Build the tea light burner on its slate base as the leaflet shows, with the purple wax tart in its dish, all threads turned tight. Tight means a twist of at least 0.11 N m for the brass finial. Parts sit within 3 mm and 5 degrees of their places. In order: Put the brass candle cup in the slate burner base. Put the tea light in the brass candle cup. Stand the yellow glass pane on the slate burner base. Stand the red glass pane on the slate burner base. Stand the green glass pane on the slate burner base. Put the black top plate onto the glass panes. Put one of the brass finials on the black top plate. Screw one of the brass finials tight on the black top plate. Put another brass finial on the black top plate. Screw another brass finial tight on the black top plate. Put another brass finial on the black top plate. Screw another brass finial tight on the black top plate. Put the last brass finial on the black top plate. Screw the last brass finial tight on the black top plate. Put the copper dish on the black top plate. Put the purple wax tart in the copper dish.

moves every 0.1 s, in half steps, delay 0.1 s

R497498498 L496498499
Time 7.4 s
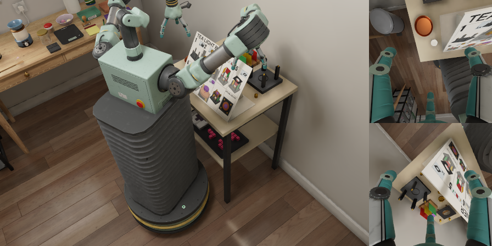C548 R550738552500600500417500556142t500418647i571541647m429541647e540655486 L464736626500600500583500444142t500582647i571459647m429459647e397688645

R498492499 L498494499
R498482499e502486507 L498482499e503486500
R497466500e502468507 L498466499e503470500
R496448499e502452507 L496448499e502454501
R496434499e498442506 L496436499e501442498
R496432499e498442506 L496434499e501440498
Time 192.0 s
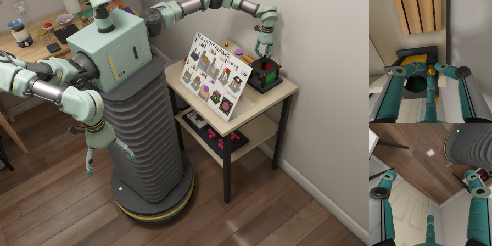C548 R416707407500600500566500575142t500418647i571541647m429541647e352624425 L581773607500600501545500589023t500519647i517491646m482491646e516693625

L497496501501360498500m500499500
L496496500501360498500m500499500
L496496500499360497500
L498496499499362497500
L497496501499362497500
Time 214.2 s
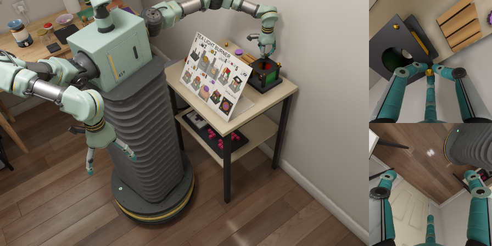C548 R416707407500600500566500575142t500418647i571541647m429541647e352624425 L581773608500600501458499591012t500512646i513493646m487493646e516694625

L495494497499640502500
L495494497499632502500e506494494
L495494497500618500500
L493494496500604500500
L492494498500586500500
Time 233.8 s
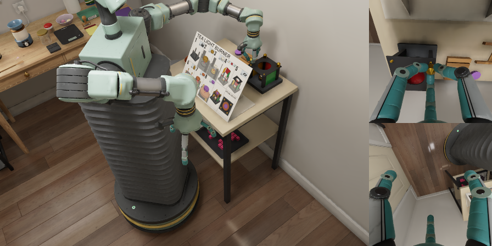C548 R483707416500600500522500598142t500418647i571541647m429541647e418624402 L561768593500600500408500539013t500515645i512493646m487493646e500699629

L497520499
hold
L497504499
Li485509491m513509492
hold
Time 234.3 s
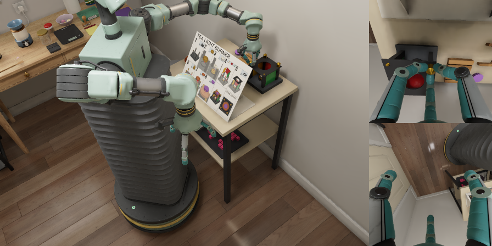C548 R483707416500600500522500598142t500418647i571541647m429541647e418624402 L561772593500600500408500539014t500515645i513493646m488493646e500701628

hold
L498500501500548500500
L498500501500598500500
L498500501500638500500
L498500501500652500500
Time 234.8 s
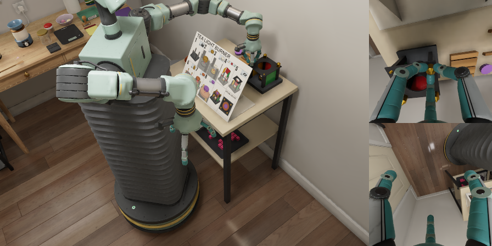C548 R483707416500600500522500598142t500418647i571541647m429541647e418624402 L561772593500600500424500565013t500515645i513493646m487493646e500701628

L498500501500654500500
L498500501500656500500
L499500503500656500500
L499500503500656500500
L499500503500656500500
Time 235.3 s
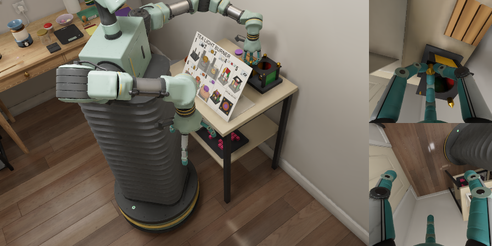C548 R483707416500600500522500598142t500418647i571541647m429541647e418624402 L561772593500600500524500597013t500515645i512493646m487493646e501698628

L498500501500656500500
L498500501500656500500
L498500501499656498500
L498500501499658498500
L498498501499658498500e508482493
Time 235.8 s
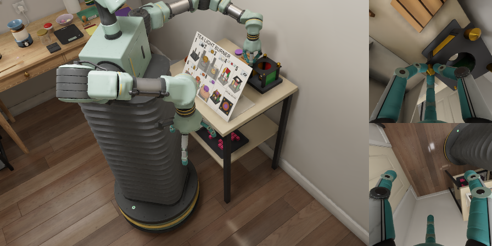C548 R483707416500600500522500598142t500418647i571541647m429541647e418624402 L561772593500600500598500522013t500515645i512492646m487493646e502695628

L498500501500656500500
L498498501500656500500t500489495i486511491m515508492
L498498501500656500500
L498500501500656500500
L498500501500656500500
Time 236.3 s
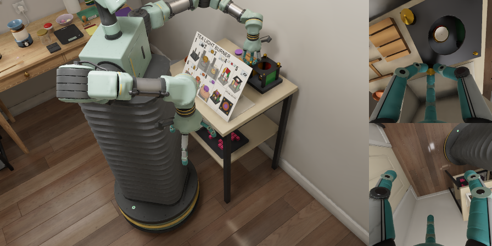C548 R483707416500600500522500598142t500418647i571541647m429541647e418624402 L561772593500600500570500429014t500515645i512493646m487493646e503691627

L498500501500654500500
L498500501500654500500
L498500501500656500500
L498500501500656500500
L498498501500648500500
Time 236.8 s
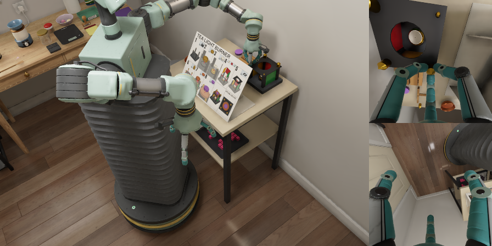C548 R483707416500600500522500598142t500418647i571541647m429541647e418624402 L561772593500600500457500410014t500515645i512493646m487493646e503689626

L498500501500606500500
L498500501500558500500
hold
hold
hold
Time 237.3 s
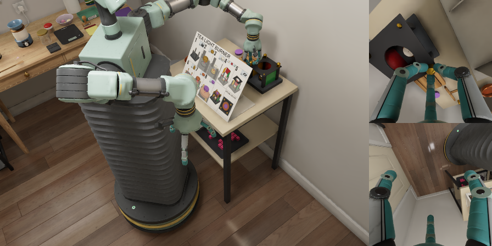C548 R483707416500600500522500598142t500418647i571541647m429541647e418624402 L561772593500600500414500449014t500515645i512493646m487493646e503688626

hold
L498500501500498500500t500494497i493506496m508504496
L498500501500496500500t500499500i499500500m501500500
Lt500501500i501499500m499499500
L496500500500486500500t500502500i502499500m498499500
L498500501500446500500t500502500i502499500m498499500
L497498499500400500500
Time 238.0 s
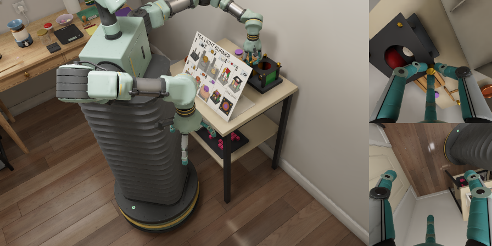C548 R483707416500600500522500598142t500418647i571541647m429541647e418624402 L561772593500600500417500445018t500518646i515492646m485492646e504688626

L497496499500366500500
L496496500500352500500
L497496499500348500500i502499500m498499500e501508497
L498496501500346500500t500501500
L498496501502346499500i502499500m498498500
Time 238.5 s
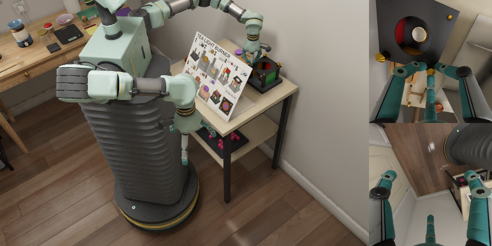C548 R483707416500600500522500598142t500418647i571541647m429541647e418624402 L561772593499600500497500400022t500519646i516491646m484491646e503690627

L497498499502344499500t500501500i501499500
L497498499502344499500
L497498499500344500500
L497498499499346498500
L498496501500346500500
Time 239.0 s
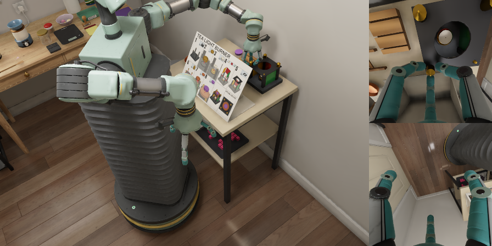C548 R483707416500600500522500598142t500418647i571541647m429541647e418624402 L561772593499600500583501444025t500520646i517490646m482490646e503692627

L496498500500346500500
L497496499502346499500
L497498499502346499500t500501500
L497496499502346499500e501510497
L497498499500346500500
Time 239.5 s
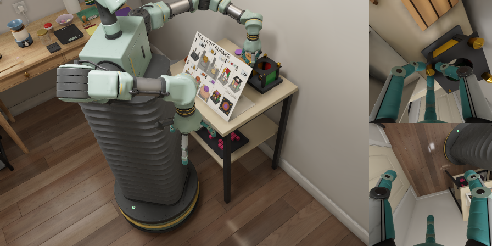C548 R483707416500600500522500598142t500418647i571541647m429541647e418624402 L561772593500600500582500558025t500520646i518490647m482490646e502695628

L497498499500346500500
L497496499500346500500
L498496501500344500500
L498498501500344500500
L498498501500344500500
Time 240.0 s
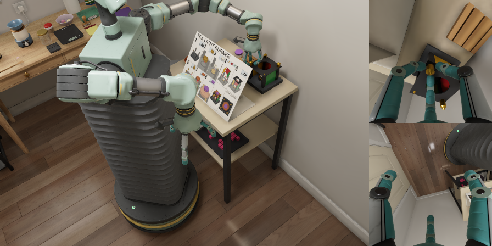C548 R483707416500600500522500598142t500418647i571541647m429541647e418624402 L561772593500600500496500600025t500521646i518490647m482490646e501698628

L497498499500346500500
L497496499502354499500
L497498499502396499500
L497496499500442500500
hold
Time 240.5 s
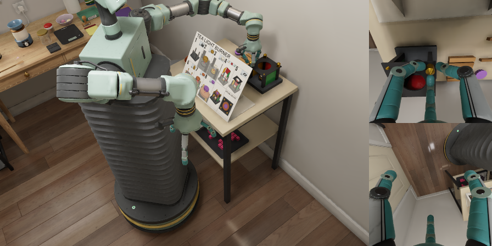C548 R483707416500600500522500598142t500418647i571541647m429541647e418624402 L561772593500600501410500543025t500521646i518490647m482490646e500702628

hold
hold
hold
Lt500496500i496502500m504502500
hold
Li496502500m504502500
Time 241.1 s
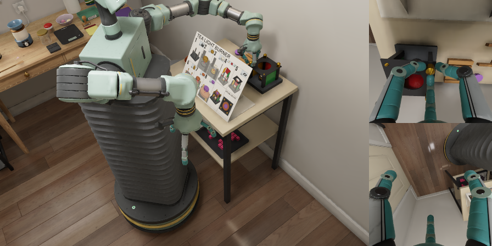C548 R483707416500600500522500598142t500418647i571541647m429541647e418624402 L561772593499600500408500538022t500519646i516491647m484490646e500702628

Lt500496501m504502500
Li500500499m504502500
Lt500501500m504503500
Lt500496497i493504497m505503497
Lt500491495i487508494m510506494
L497498499500526500500t500490496i487508494m510506494
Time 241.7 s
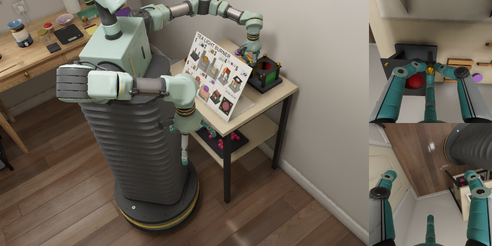C548 R483707416500600500522500598142t500418647i571541647m429541647e418624402 L561772593500600500408500538015t500516646i514492646m488493647e500702628

L497498499500574500500m510506494
L497498499500618500500
L497498499500644500500
L496498500500652500500t500490495i488509493m512507493e508480493
L498498501500654500500t500489494i486510492m514508491
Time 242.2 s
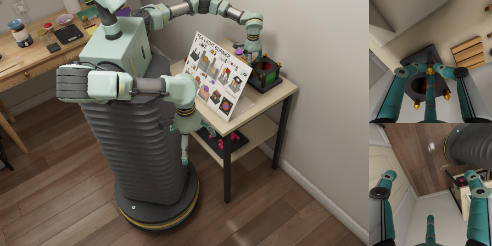C548 R483707416500600500522500598142t500418647i571541647m429541647e418624402 L561772593500600500449500586014t500515646i513491646m488493646e501700628

L497498502500656500500t500488494i485511491m516508490
L498498501499656498500
L497496502500656500500
L497496502500654500500
L497496502500654500500
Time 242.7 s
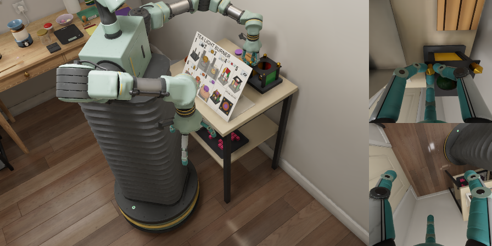C548 R483708416500600500522500598142t500418647i571541647m429541647e418623402 L561772593500600500555500583014t500515646i513492646m488493646e501696628

L497496502500654500500
L498496504500656500500
L499498503500656500500
L499496503500656500500
L499496503500654500500
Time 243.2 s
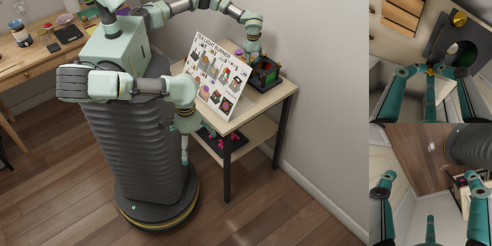C548 R483707416500600500522500598142t500418647i571541647m429541647e418623402 L561773593500600500599500487014t500515646i512492646m488493646e502693628

L499496503500654500500
L499496503500656500500
L499496503500656500500
L499496503498656501500i487512491
L499496503498654501500
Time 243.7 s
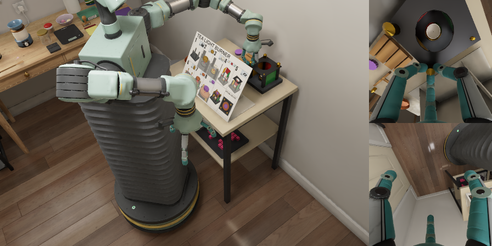C548 R483707416500600500522500598142t500418647i571541647m429541647e418623402 L561773593500600500532501405013t500515646i512492646m488493646e503691627

L499496503500654500500
L500496500499656498500
L500496500500656500500
L500496500500630500500e508486490
L500496500500582500500
